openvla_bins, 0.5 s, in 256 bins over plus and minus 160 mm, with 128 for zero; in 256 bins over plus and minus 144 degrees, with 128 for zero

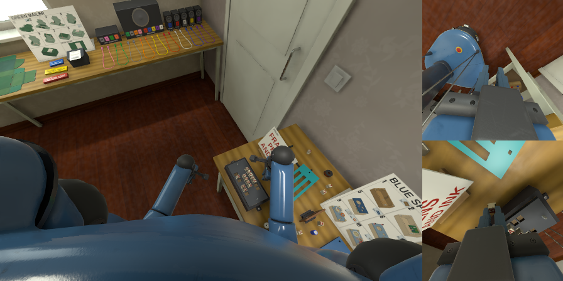R 257 171 791, 1 52 86, -20 84 -50, 13. L -108 210 908, 0 51 86, 51 -74 44, 20. Base. Camera 1587, 0 -51 -86

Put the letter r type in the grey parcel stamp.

123 122 106 128 113 97 30 128 128 128 128 128 128 55 128 128 128
